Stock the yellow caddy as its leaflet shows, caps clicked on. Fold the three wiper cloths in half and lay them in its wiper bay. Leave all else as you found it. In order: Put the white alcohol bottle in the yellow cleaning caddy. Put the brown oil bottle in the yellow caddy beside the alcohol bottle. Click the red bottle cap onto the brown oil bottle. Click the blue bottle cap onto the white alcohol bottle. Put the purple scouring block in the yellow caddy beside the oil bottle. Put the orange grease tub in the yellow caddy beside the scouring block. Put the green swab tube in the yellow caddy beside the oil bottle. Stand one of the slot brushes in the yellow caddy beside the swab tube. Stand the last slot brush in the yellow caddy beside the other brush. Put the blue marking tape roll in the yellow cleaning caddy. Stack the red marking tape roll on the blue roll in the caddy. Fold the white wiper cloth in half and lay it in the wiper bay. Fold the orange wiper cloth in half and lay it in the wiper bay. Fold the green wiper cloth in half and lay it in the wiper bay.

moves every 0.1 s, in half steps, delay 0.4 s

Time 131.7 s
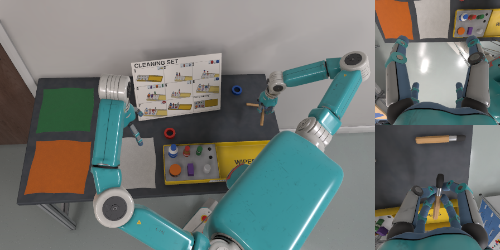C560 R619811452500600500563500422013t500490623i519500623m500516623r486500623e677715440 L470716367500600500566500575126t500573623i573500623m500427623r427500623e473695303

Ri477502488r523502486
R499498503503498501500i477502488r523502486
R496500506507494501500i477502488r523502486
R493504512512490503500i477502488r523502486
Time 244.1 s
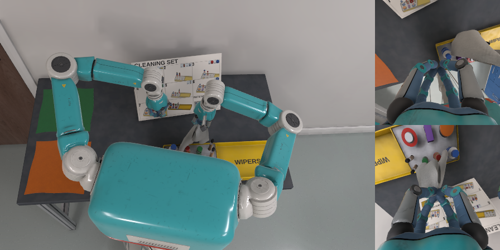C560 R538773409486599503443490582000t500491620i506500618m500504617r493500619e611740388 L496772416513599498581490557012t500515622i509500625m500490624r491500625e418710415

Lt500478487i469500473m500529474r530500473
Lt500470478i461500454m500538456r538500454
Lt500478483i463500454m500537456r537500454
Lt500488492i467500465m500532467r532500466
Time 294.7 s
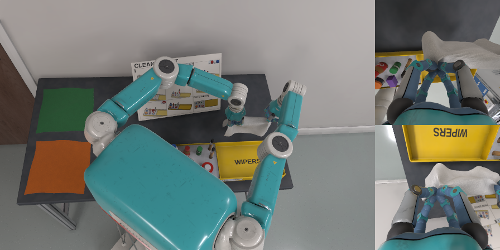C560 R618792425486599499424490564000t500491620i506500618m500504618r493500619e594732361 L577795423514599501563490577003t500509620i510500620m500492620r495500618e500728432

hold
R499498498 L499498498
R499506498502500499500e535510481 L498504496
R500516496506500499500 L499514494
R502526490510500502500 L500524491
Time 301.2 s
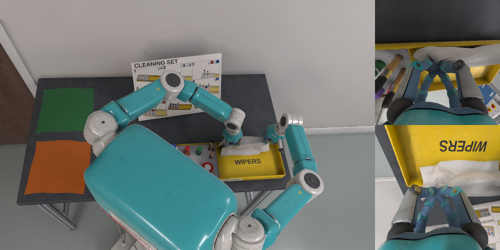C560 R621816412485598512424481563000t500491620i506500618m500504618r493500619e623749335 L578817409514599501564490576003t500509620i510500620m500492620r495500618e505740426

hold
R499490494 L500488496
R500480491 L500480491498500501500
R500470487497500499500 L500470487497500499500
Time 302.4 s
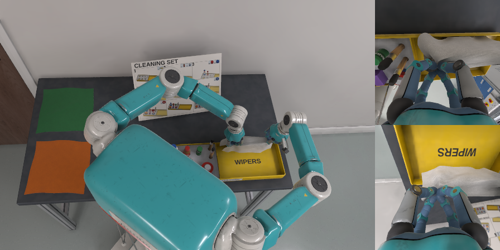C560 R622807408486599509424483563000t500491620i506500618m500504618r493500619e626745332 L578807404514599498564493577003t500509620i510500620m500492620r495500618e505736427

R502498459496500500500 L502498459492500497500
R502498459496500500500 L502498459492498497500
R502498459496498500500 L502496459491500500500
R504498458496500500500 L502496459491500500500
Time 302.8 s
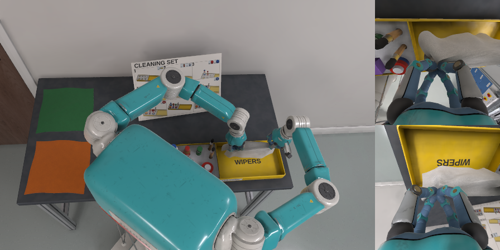C560 R622805400486599507424485564000t500491620i506500618m500504618r493500619e631743325 L579805396514599492564497577003t500509620i510500620m500492620r495500618e506735426

R504498458496500500500e513492472 L501498460491500500500
R502496459496500500500e512490474 L501498460491500500500
R501496462496500500500e511492472 L501498460491500500500
R501498466496500500500 L502498468493500499500
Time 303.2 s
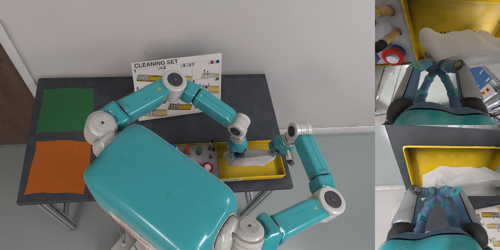C560 R623805391486599503424487564000t500491620i506500618m500504618r493500619e634743319 L580805387515598485564502577003t500509620i510500620m500492620r495500618e507737424

R501498475 L502496477495500498500
L500496487
hold
R499496498
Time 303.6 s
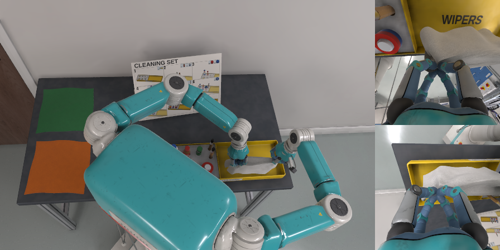C560 R624805382486599500424490564000t500491620i506500618m500504618r493500619e637741312 L580805378515597479564507577003t500509620i510500620m500492620r495500618e509739422

hold
hold
hold
hold
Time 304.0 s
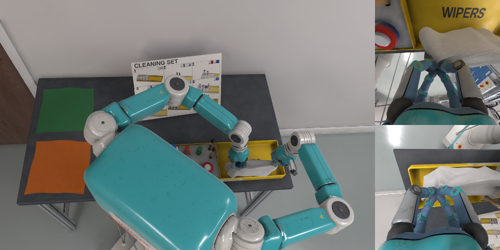C560 R624805380486599499424490565000t500491620i506500618m500504618r493500619e637741310 L581805376516596477564508577003t500509620i510500620m500492620r495500618e510740421

hold
hold
hold
hold
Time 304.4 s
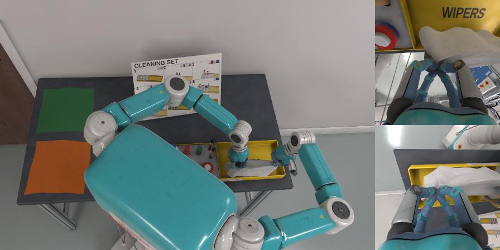C560 R624805380486599499424490564000t500491620i506500618m500504618r493500619e637741309 L580805376516596477564508577003t500509620i510500620m500492620r495500618e510740421

hold
hold
hold
hold
hold
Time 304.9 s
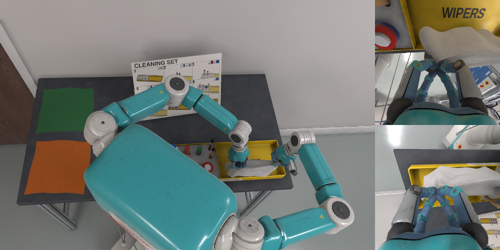C560 R624805380486599499424490564000t500491620i506500618m500504618r493500619e637741309 L581805376516596477564508577003t500509620i510500620m500492620r495500618e510740421

R500504500 L498504501
R499512503 L499512503
R498520505 L498520505
R498522510 L496522511
R497520517 L496520515503500501500
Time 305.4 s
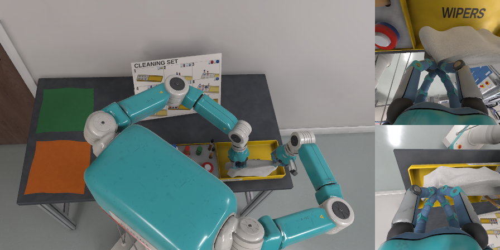C560 R624805380486599499424490564000t500491620i506500618m500504618r493500619e637741309 L581805376516596477564508577003t500509620i510500620m500492620r495500618e510740421

R497516521502500499500 L497518521506500499500
R496514524504500500500 L496514524507500501500
R497514526 L497512526507498501500
R497514526504500500500 L497514526506500499500
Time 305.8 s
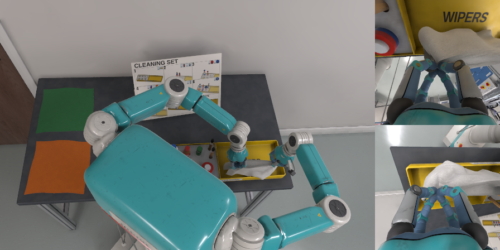C560 R624810382486599499424490565000t500491620i506500618m500504618r493500619e636743311 L580810378516596478564508577003t500509620i510500620m500492620r495500618e509742421

R497512526 L496514524506500499500
R496514524504500500500 L496514524507500501500
R496516524506500499500 L496516524510500502500
R497516521506500499500 L497518521510500502500
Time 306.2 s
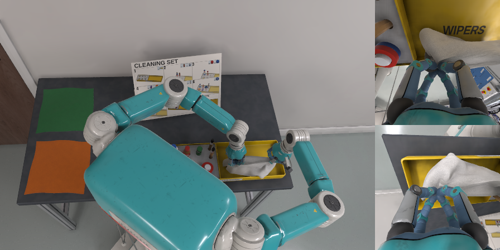C560 R623814388486599501424488564000t500491620i506500618m500504618r493500619e634746316 L580814384515597483563504577003t500509620i510500620m500492620r495500618e508743422

R497516521506500499500 L496518520509500500500
R497518521507500501500 L496518520511500499500
R495518522507500501500 L497518521512500501500
R497516521506500499500 L497516521510498502500
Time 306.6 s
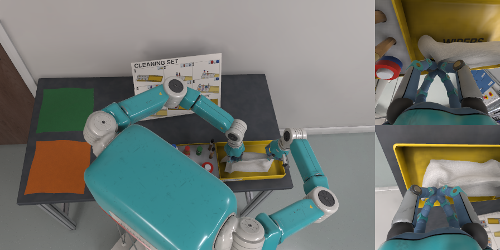C560 R623818394486599505424486564000t500491620i506500618m500504618r493500619e632749320 L579818390515598488564500577003t500509620i510500620m500492620r495500618e508744422

R497516521506500499500 L497518521510498502500
R497518521504500500500 L497518521511500499500
R497520521504500500500 L496518520511500499500
R497520521504500500500 L496520520512500501500
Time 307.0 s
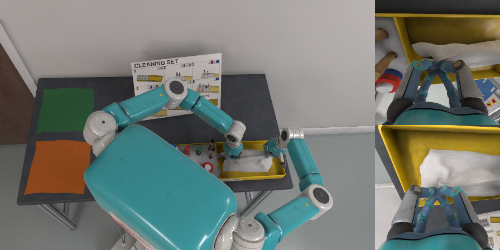C560 R622822399485598509424483563000t500491620i506500618m500504618r493500619e629752323 L579822395514599496564494577003t500509620i510500620m500492620r495500618e508745422

R498520519504500500500 L497522517512500501500
R497520517504500500500 L499522516513500500500
R497520517504500500500 L499520516513500500500
R498516514 L497516512510500502500r520500485
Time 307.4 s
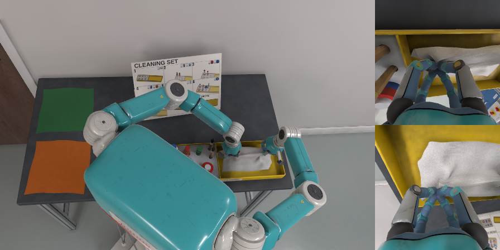C560 R622827404485598513424481563000t500491620i506500618m500504618r493500619e626755327 L578827400514599503563489577003t500509620i510500620m500492620r495500618e508746421

R498512510 L497510508507500501500
R499504503502500499500 L497504504
hold
hold
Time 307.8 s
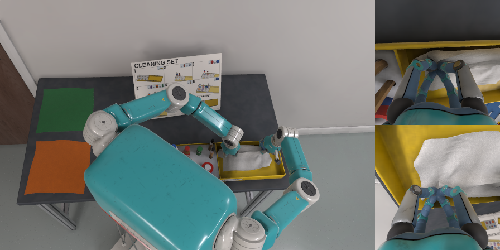C560 R622832408485598515425479562000t500491620i506500618m500504618r493500619e622758331 L578832404513598513564482575003t500509620i510500620m500492620r495500618e510748418

hold
R500488500 L498490501
R498478501 L498480501
R499468503503500501500 L498468501503500501500
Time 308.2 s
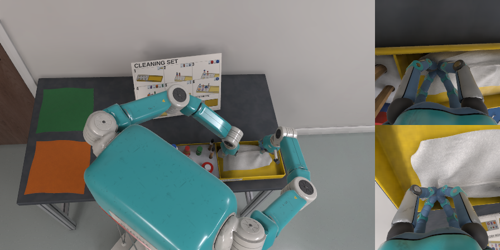C560 R621833409485598516424478562000t500491620i506500618m500504618r493500619e621759332 L578834405513598515564481575003t500509620i510500620m500492620r495500619e510749418

R499462503 L499460503
R499458503504500500500e516476492 L499456503
R499456503504500500500 L499458503
R499456503504500500500 L499458503502500499500
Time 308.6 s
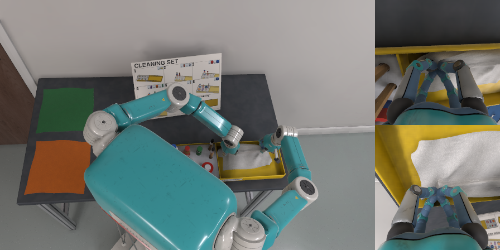C560 R621831409485598516424478562000t500491620i506500618m500504618r493500619e621758332 L578831405513598515564481575003t500509620i510500620m500492620r495500619e510748418

R498458501 L497458504
R499456503503500501500 L497456504
R497456504504498500500 L497458504503500501500
R499458503504500500500 L499458503
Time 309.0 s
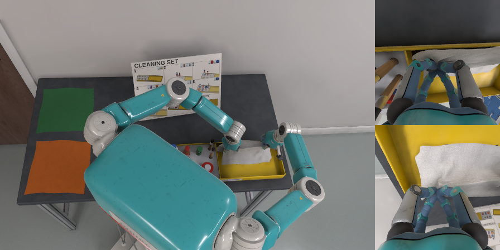C560 R621822410485597519425476561000t500491620i506500618m500504618r493500619e624754330 L578822406512598516564480574003t500509620i510500620m500492620r495500619e509742421

R498458501503500501500 L498458501
R499458503503500501500 L499456503
R499458503504500500500 L498458505
R498460505504500500500 L499458507503500501500
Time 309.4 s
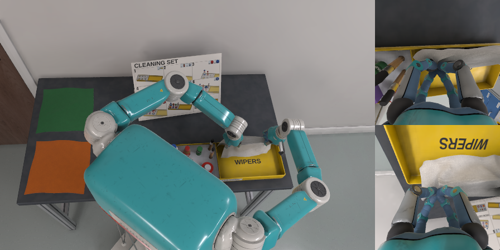C560 R621813411485596522424474560000t500491620i506500618m500504617r494500619e627750329 L578814407512598517564479574003t500509620i510500620m500492620r495500619e509736423

R498462510504500500500 L498462510
R497470521504500500500 L496472520
R495482531507500501500 L495482531502500499500
R493492537507500501500 L496490538
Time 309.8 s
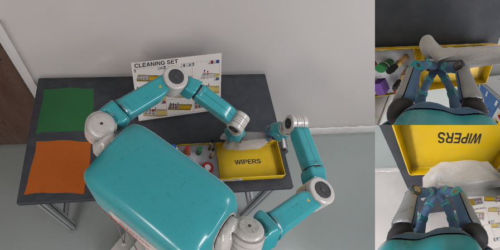C560 R621805412484596525425472560000t500491620i506500618m500504617r494500619e629746327 L578805409512598518564479574003t500509620i510500620m500492620r495500619e508731425

R496494538506500499500 L497494539503500501500
R497494539506498499500 L494498538503500501500
R496494538507500501500 L494498538
R494496538507500501500 L494496538503500501500
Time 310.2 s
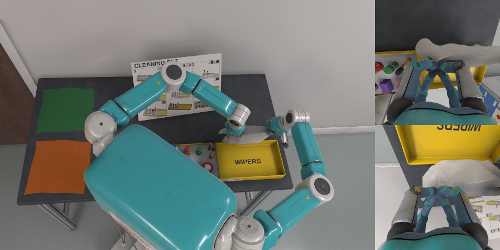C560 R621800418484594529425469559000t500491620i506500618m500504617r494500619e628744330 L577800414512597519564477574003t500509620i510500620m500492620r495500619e506727427

R496498538506500499500 L496498538504500500500
R497508530506500499500 L498508532
R498520523 L498520523
R497530512 L498530510
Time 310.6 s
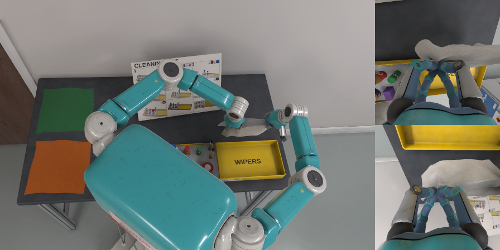C560 R620799427483593533425466557000t500491620i506500618m500504617r494500619e623745337 L576800423512597520564477573003t500509620i510500620m500492620r495500619e503727429

R497534504 L498534501
R499530498 L499528498
R501518497 L499520498
R499506498
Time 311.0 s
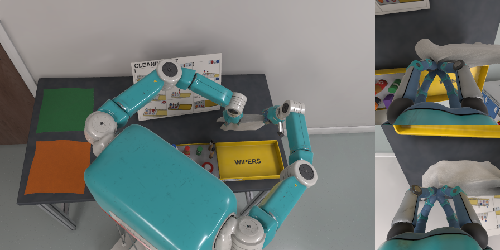C560 R619803433483592536425465556000t500491620i506500618m500504617r494500619e617746343 L576803429512597522564476573003t500509620i510500620m500492620r495500619e502729430

R499500498 L499500498
hold
hold
hold
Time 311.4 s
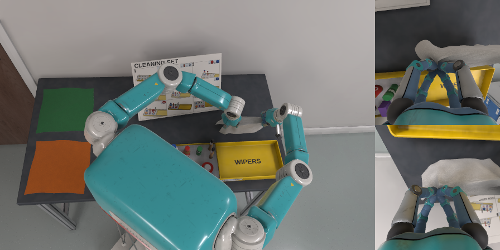C560 R619809433483592536425465556000t500491620i506500618m500504617r494500619e614749344 L576809430512597522564476573003t500509620i510500620m500492620r495500619e503733430

hold
hold
hold
hold
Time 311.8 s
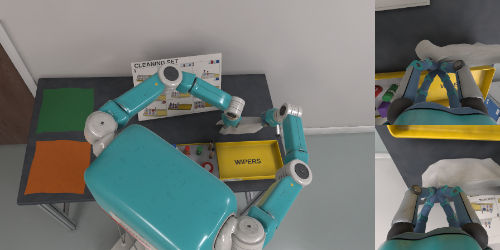C560 R619809433483592536425465556000t500491620i506500618m500504617r494500619e614749344 L576809430512597522564476573003t500509620i510500620m500492620r495500619e503733430

hold
hold
hold
hold
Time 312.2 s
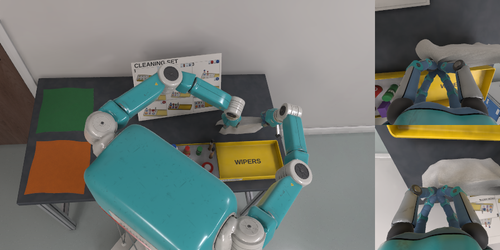C560 R619809433483592535425465556000t500491620i506500618m500504617r494500619e614749344 L576809429512597522564476573003t500509620i510500620m500492620r495500619e503733430

hold
hold
hold
hold
hold
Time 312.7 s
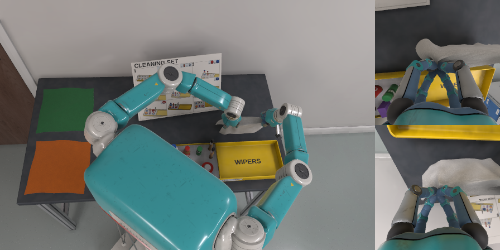C560 R619809433483592535425465556000t500491620i506500618m500504617r494500619e614749344 L576809430512597522564476573003t500509620i510500620m500492620r495500619e503733430

hold
R499502494 L497502495
R500510491 L497508490
R500516487498500501500 L499516485
R498520483e508504489 L501522484
R500522482497500499500e506506490 L500524482
R502520481 L499522480
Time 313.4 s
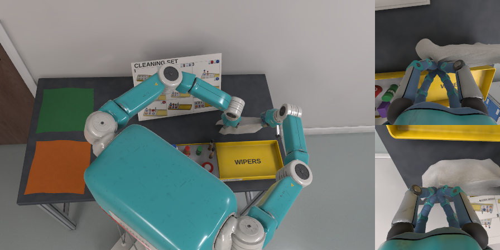C560 R619810433483592535425465556000t500491620i506500618m500504617r494500619e615749344 L576810429512597522564476573003t500509620i510500620m500492620r495500619e503734430

R500522482498500501500 L500520482
R501522479497500499500 L500520482
R501518479496500500500 L500520478497500499500
R502516477496500500500 L501518475
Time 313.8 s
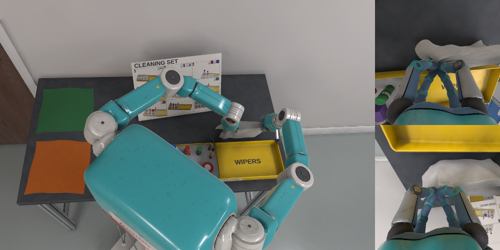C560 R620815429483593534425466556000t500491620i506500618m500504617r494500619e616751342 L576815425512597522564476573003t500509620i510500620m500492620r495500619e504736428

R500514473493500499500 L500514473496500500500
R500512473493500499500 L500512473496500500500
R500512473493500499500 L500510473495500498500
R502512472493500499500 L500512473493500499500
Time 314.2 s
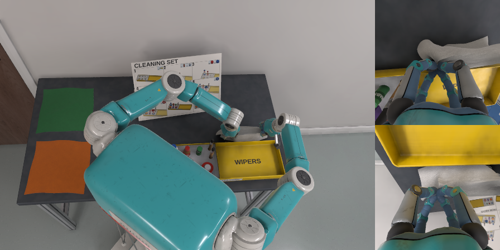C560 R620820425483593531425467557000t500491620i506500618m500504617r494500619e617754339 L577820421512597521564477573003t500509620i510500620m500492620r495500619e505740426

R501510470493500499500 L501510470493500499500
R501510470493500499500 L501510470493500499500
R502510472493500499500 L501510470493500499500
R502510472493500499500 L502510472493500499500
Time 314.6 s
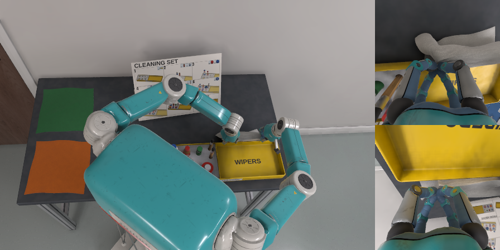C560 R621824419484595526425471559000t500491620i506500618m500504617r494500619e619755336 L577824416513598517564479574003t500509620i510500620m500492620r495500619e506742424

R501510470494500501500 L502510472493500499500
R503510470494500501500 L501510470493500499500
R501508470493500499500 L499510471493500499500
R499508471495500498500 L500508473493500499500
